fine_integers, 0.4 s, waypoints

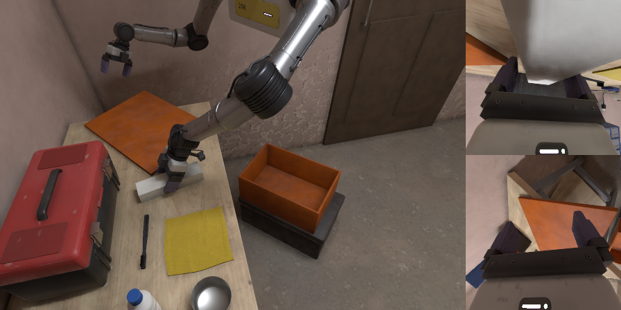R 454 -510 1026, 57 7 -82, -81 -13 -57, 94. L 581 86 916, 51 -15 -85, 28 96 0, 82. Base. Camera 777 727 1629, -42 -57 -71, -76 65 -6
45409,-51049,102613,-20065,17115,-5549,9400,58088,8599,91605,3668,25554,-1055,8200,0,0,0

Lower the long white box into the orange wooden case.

45409,-51055,102619,-20067,17114,-5552,9400,58099,8575,91602,3669,25553,-1059,4300,14,-8,0
